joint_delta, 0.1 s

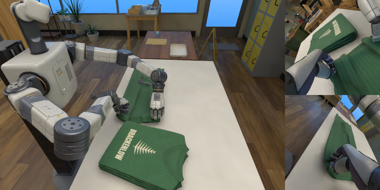R joints 91 39 -111 126 -116 38 -157, 386 -11 42, 0 1 -100, 27 96 1, 0, tips 15 45 121, 20 59 125, 4 59 124, -12 56 122, -28 58 109. L joints 74 17 -80 67 -76 64 126, 588 -31 40, 0 -2 -100, 10 99 -2, 1, tips 16 -41 123, 21 -58 126, 5 -57 125, -12 -53 122, -28 -53 109. Torso joints 649. Base. Camera 577 -725 711, -6 80 -60, 100 5 -3

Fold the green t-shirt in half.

R528510508513537512490500t502515493i500488496m500497499r500501500l500500500 L517499504508504511516499t502479491i500515494m500506497r500501499l500500500 B500500500
